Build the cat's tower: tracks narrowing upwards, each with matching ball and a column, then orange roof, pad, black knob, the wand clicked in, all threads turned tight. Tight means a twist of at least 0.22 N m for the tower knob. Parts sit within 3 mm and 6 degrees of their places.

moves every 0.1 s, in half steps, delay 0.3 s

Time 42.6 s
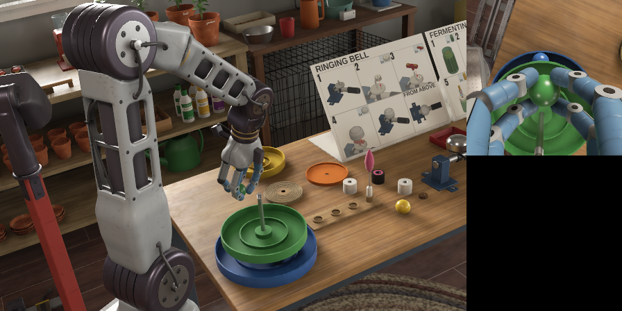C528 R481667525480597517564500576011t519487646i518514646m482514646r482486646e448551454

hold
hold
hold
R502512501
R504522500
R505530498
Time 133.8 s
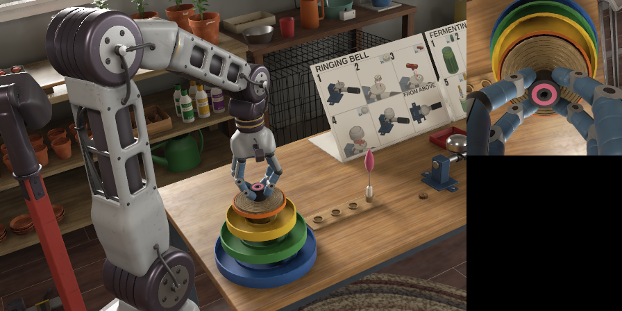C528 R493658513500600500402500480015t519485647i518516648m482515647r482486647e442550447

R500504500500606500500t500516494i500478491m500482491r500519491
R500504500500612500500t499516493i500477490m500482491r500520490
R500504500500612500500t499517492i500475489m500481491r500521489
R500506500500612500500t499519491i500474487m500480490r500523488
R500506500500612500500i500473487m500479490r500524488
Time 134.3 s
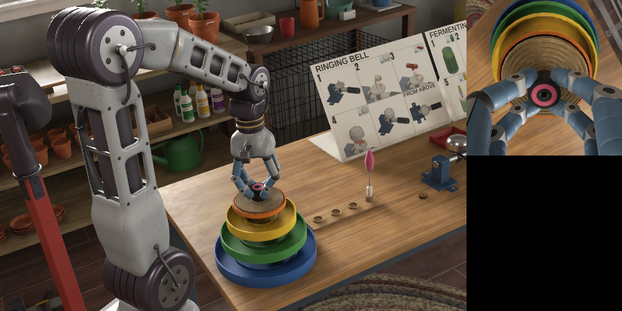C528 R493659513500600500404500528012t519486647i518514647m482511646r482489646e442550447

R498504499501612498500t499519491
R497504501501612498500m500479489
R497504501501612498500
R497504501500612500500
R497506501502610501500
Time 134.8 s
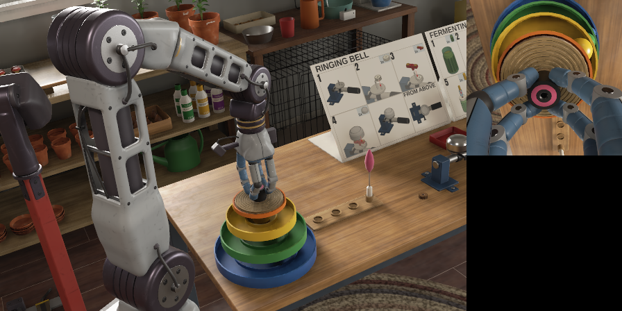C528 R493659513500600500470500595010t519487646i518513646m482509645r482490646e443550447

R499506502502598501500
R498504504501582498500
R498504504500574500500
R498506504500572500500
R498506504500572500500
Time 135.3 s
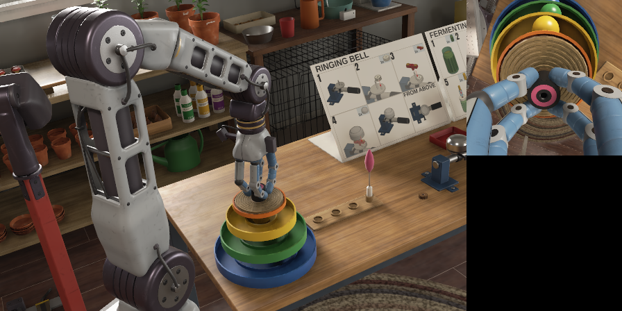C528 R493659512500600500560500580010t519487646i518513646m482509645r482490646e443550447

R498504504501572498500
R498504504501572498500
R500506504501572498500
R500506504500572500500
R500506504500568500500
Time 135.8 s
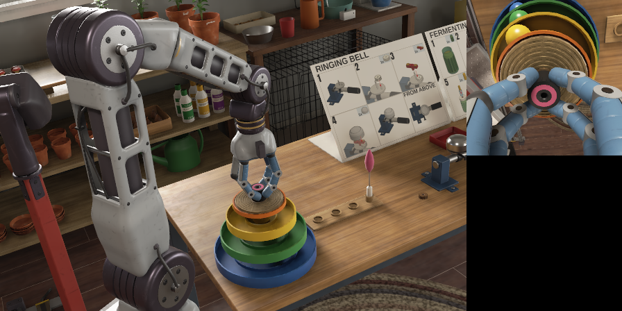C528 R493659512500600499594500535010t519487646i518513646m482509645r482491646e443550447

R500504504500554500500
R500504504501536498500
R500504504501528498500
R500500500500494500500
hold
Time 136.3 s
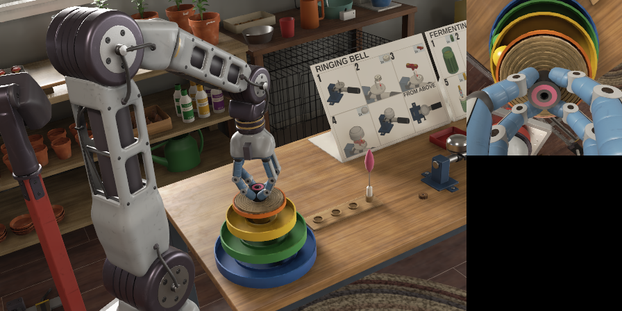C528 R493659512500600499597500476010t519487646i518513646m482509645r482491646e443550447

R502500501
hold
hold
Rt499517492r500522488
Rt499509495i500483492m500489494r500512493
Rt499497499i500499498m500504500r500496499
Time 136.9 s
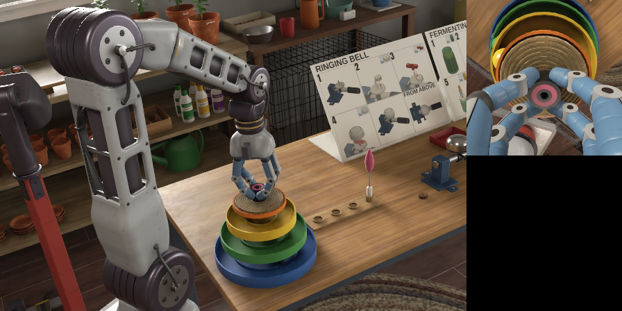C528 R493659512500600499595500470009t520488646i518513647m482509645r482491646e442550447

Rt499491501i500508500m500513502r500487501
Rt499491501i500509500m500514502r500487501
Rt499492501i500510501m500514502r500487502
Rt499497500i500505500m500506500r500494500
Ri500501500m500501500r500499500
R500498500t500501500
Rr500502500
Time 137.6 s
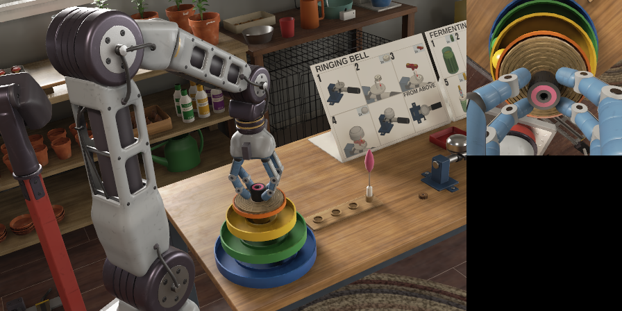C528 R493659512500600499595500470025t519479647i518520646m482520647r482480646e442550447

Rm500499500r500501500
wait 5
R498500499
R497500501
hold
hold
hold
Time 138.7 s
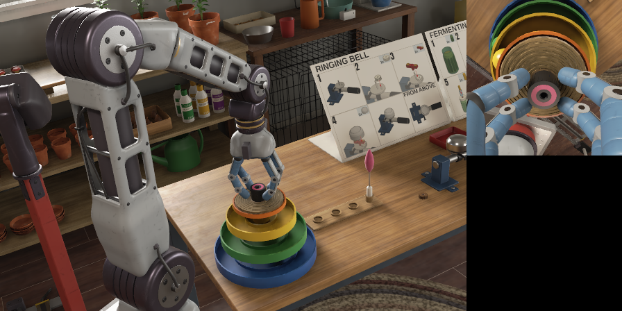C528 R493659512500600499595500470029t518478647i518523646m482522647r482478647e442550447

R502472501t500501500m500499500
R508446506497498501500i500499500r500501500
R528440525492494503500
R553456546487488505500
R582482569479482506500
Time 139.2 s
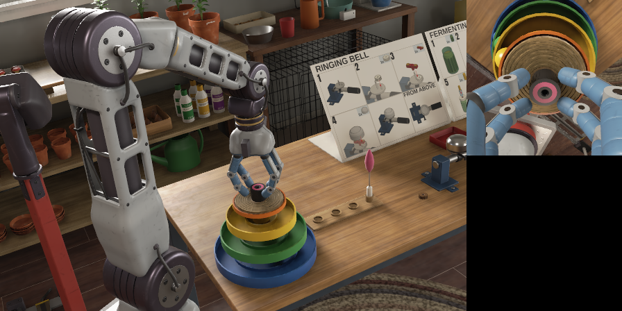C528 R493655513500600499596500470028t518478647i518523646m482522647r482478647e442550446

R599504584475476506500
R609522596473474505500
R607522595472474502500
R609526596472474502500
R607526595473474500500
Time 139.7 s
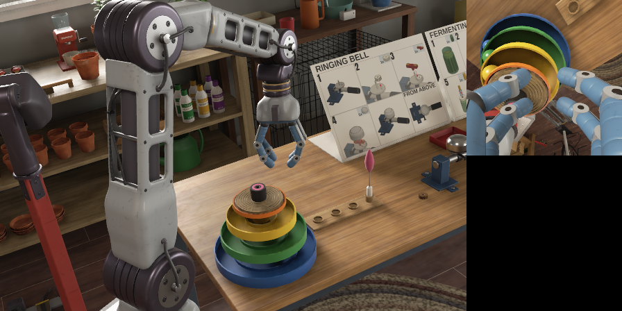C528 R511649527497599483599500485027t518479647i518522646m482521647r482479646e456553464

R608526593471474499500
R606526592472474498500
R598528586475474497500
R587526576478478496500
R577538566480480495500
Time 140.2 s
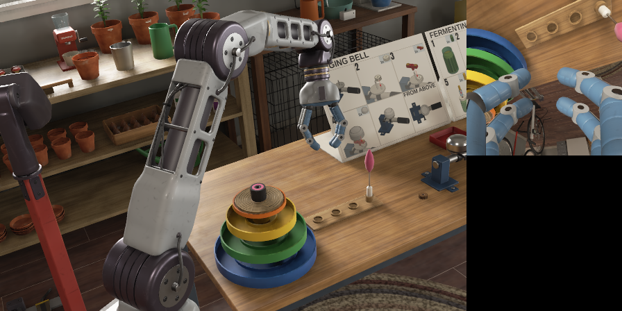C528 R535654549501592462600501505027t518479647i518522646m482521647r482479646e480573498

R564566556483484494500
R545592540488488497500
R524612523493492496500
R510606507
R499582502
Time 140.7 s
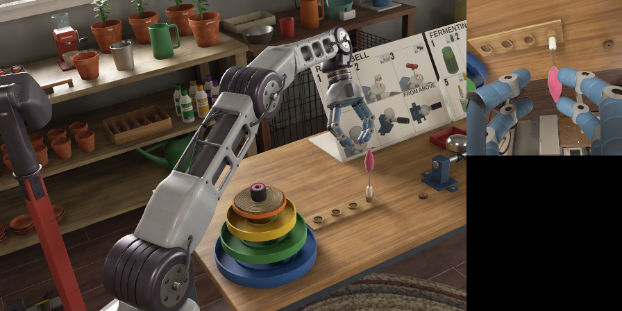C528 R558666568513583446597501524027t518479647i518522646m482521647r482479646e496606522

R500552500
R500522500
hold
R500500500
hold
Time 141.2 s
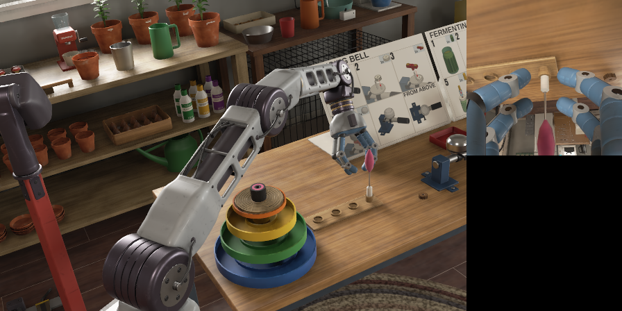C528 R560686570515581444597500526027t518479647i518522646m482521647r482479646e498618527

hold
R507506477
R513514451
R518518431
R517520433t500502500i500499500m500498500r500501500
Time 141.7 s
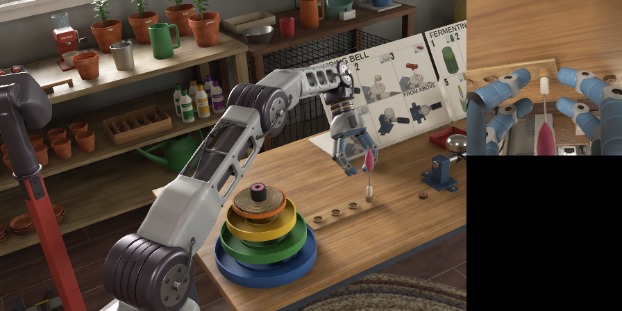C528 R560687570515582444596500526027t518479647i518522646m482521647r482479646e498618527

R514514444t500505500i500496500m500495500r500505500
R509508464t500505500m500495500
R503502484t500505500i500496500m500495500r500505500
Rt500505500i500496500m500495500r500505500
R500500500t500505500i500496500m500495500r500505500
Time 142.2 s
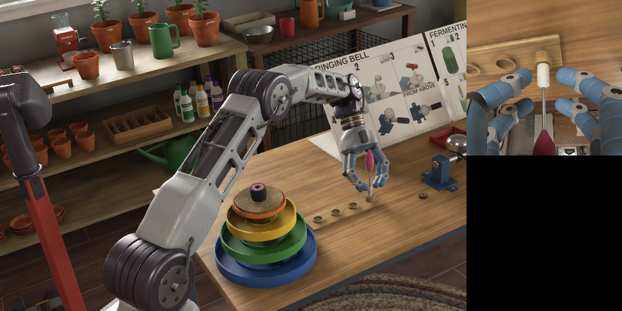C528 R564691554515582444597500526022t518482647i518520646m482519647r482481647e500607520

Rt500505500i500496500m500495500r500505500
Rt500505500i500496500m500495500r500505500
Rt500500499i500501500m500495500r500505500
Rm500495500r500505500
R500502500m500494500r500505500
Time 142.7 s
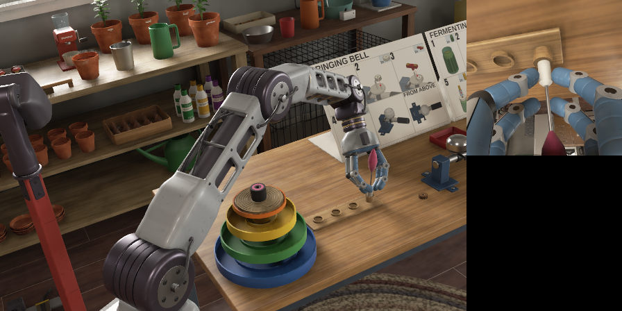C528 R564691553515582444597500526011t518488647i518515647m482512647r482488647e500606519

Rt500506498i500491497m500492497r500508497
Rt500520491i500472487m500475485r500525485
Rt500530482i500458473m500462469r500538470
Rt500532478i500455467m500459464r500542465
Rt500532479
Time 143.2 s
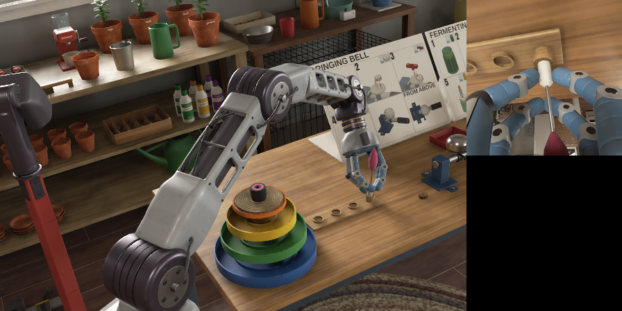C528 R564691553515582444597500526010t518489646i518515646m482506647r482494647e500606519

Rm500460466
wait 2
R500484500
R498468499
R487454494
R472448484
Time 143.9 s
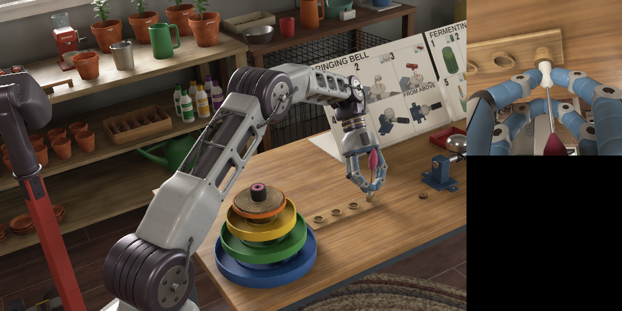C528 R564691553515582444597500526006t518492645i518513646m482504645r482495645e500606519

R442436465
R416430448
R398428439
R395432437
R393432436
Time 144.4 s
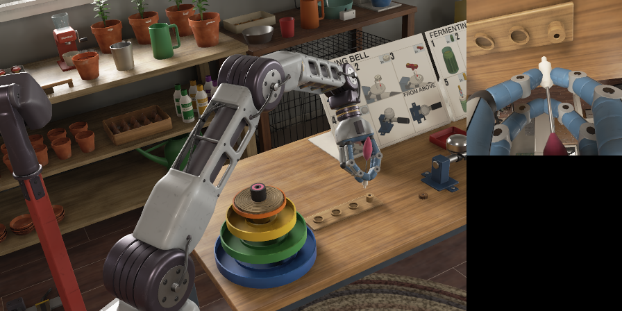C528 R560682551515582444596500526006t518492645i518513646m482504645r482495645e495595514

R393432436
R393432436
R393432436
R393432436
R393432436
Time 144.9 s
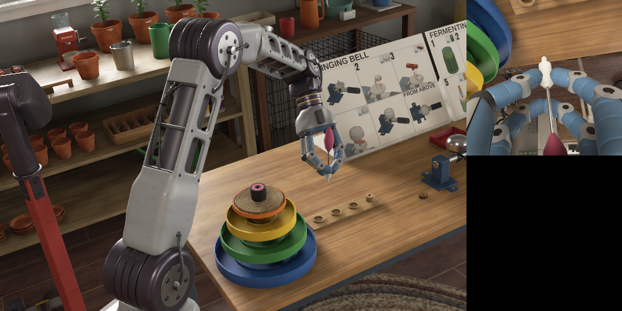C528 R532662533516582445596499527006t518492645i518513646m482504645r482495645e476570497

R397440438
R405452444
R425476457
R448496470
R472510484
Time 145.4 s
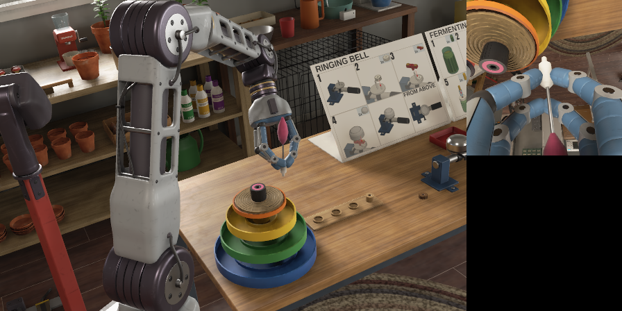C528 R506646517516582445596499527006t518492645i518513646m482504645r482495645e457555475

R489510495
R500508500
hold
hold
hold
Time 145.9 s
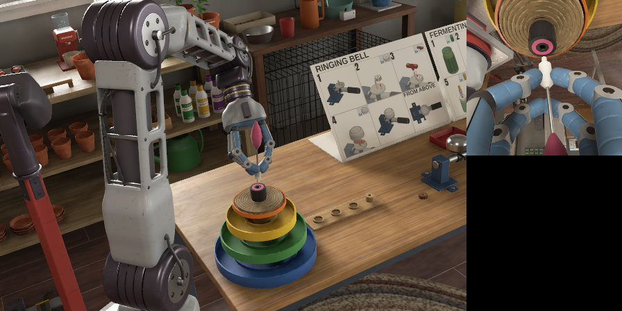C528 R494644510516582444596500526006t518492645i518513646m482504645r482495645e450553466

R497502501
R497506501
R495510502
R497510501
R497508501
R500508500
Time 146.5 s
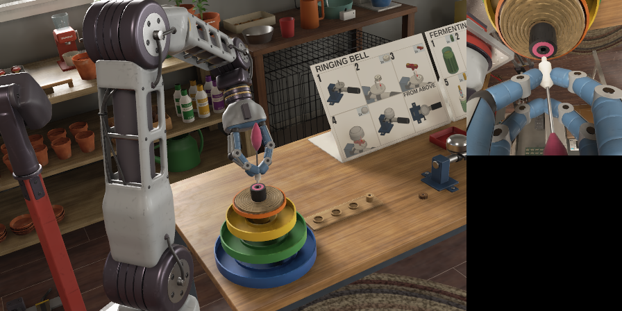C528 R494645510515582444597500526006t518492645i518513646m482504645r482495645e451553466

R500508500
R500508500
R500508500
R500510500
R500510500
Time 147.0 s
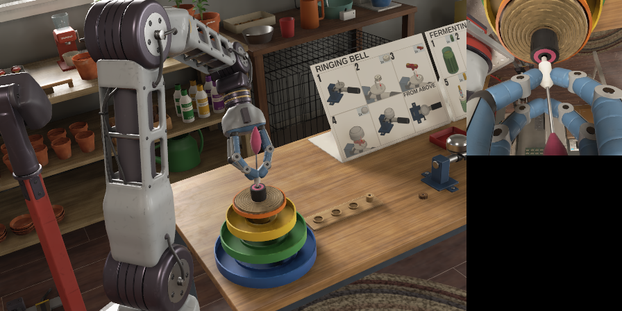C528 R493647510515582444597500526006t518492645i518513646m482504645r482495645e451553467

R500506500
hold
hold
R500502500
R502508501
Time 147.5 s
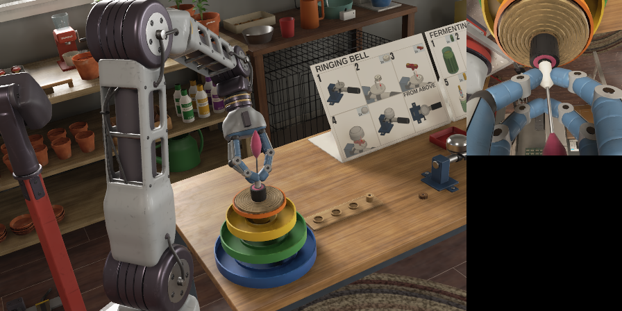C528 R493649510515582444597500526006t518492645i518513646m482504645r482495645e451553468

R502512501
R502512501
R500516500
R500518500
R502520501
R503522499
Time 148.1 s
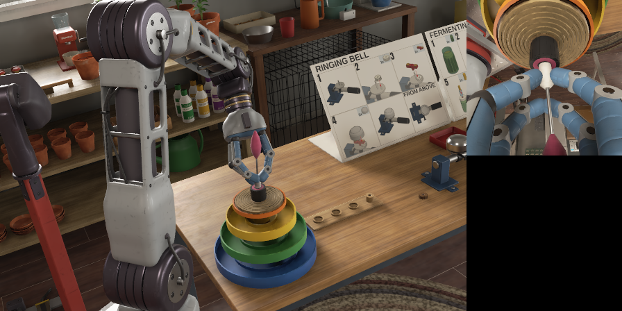C528 R493650510515582444597500526006t518492645i518513645m482504645r482495645e452553469

R500500500
hold
R503502499
hold
R502502501500500500500
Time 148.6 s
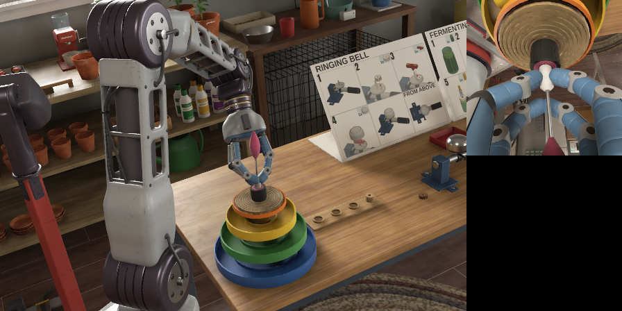C528 R493650510515582445597500526005t517492645i518513645m482504645r482495645e451553469

hold
R503502499
R503498499
R503496499
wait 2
R502498501t500529482i500460473m500463471r500538471
Rt500514493i500480490m500481489r500519489
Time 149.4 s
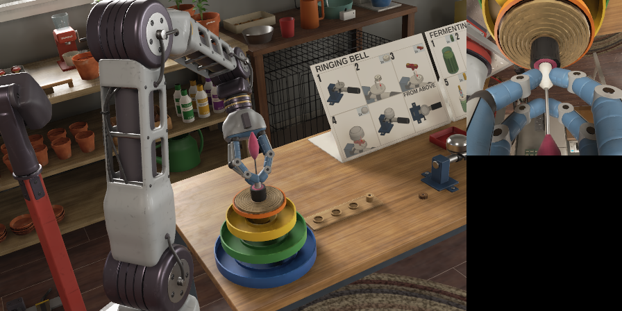C528 R493650510515582445596500526005t518491645i518513645m482504645r482495645e451553468

R502500501t500499500i500499500m500499500r500501500
R500498504i500501500m500501500r500499500
R495490524
R489480550t500501499m500500499r500500499
R482472573t500498500i500502500m500502500r500498500
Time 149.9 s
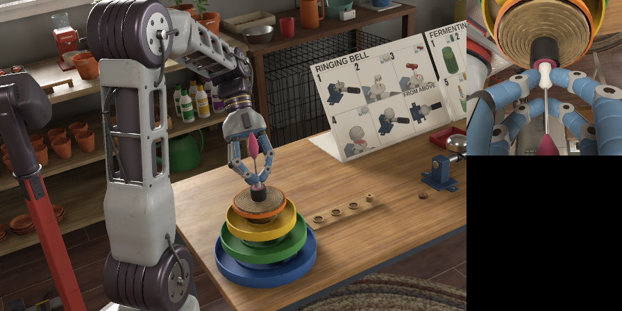C528 R493650510515582445596500526007t518490646i518513645m482505645r482494645e451553469

R479468583t500493501i500507501m500510501r500491501
R479474574t500489501i500511501m500513500r500487501
R485482553t500492501i500509501
R493490528i500505500m500507500
Ri500501500r500497500
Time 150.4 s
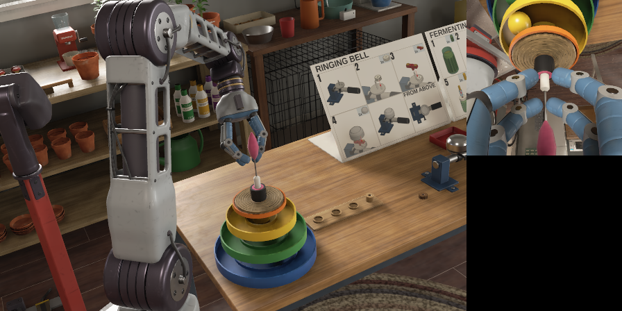C528 R489644526515582445597500526016t518485646i518517646m482512646r482488646e452555476

Ri500498500
hold
hold
Ri500499500
hold
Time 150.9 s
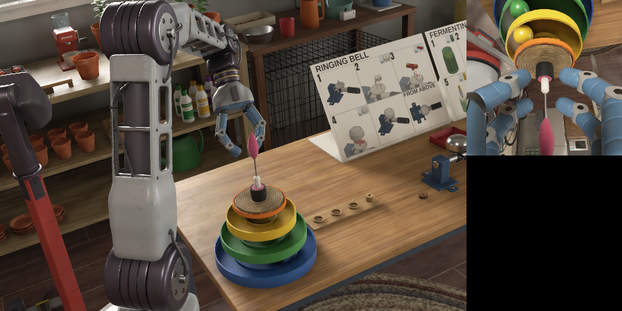C528 R488642531515582444597500526028t518479647i518524646m482521646r482479647e453557481

hold
hold
hold
hold
hold
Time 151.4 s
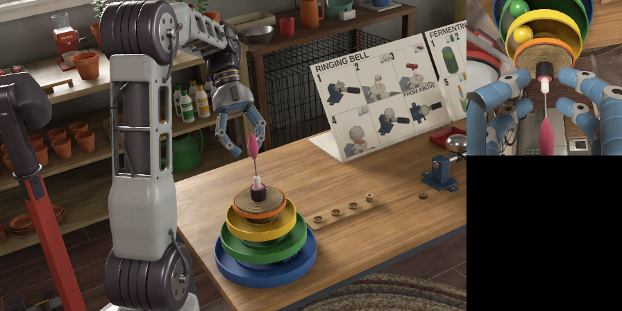C528 R488642531515582444597500526027t518479647i518522646m482521646r482479647e453557481

done
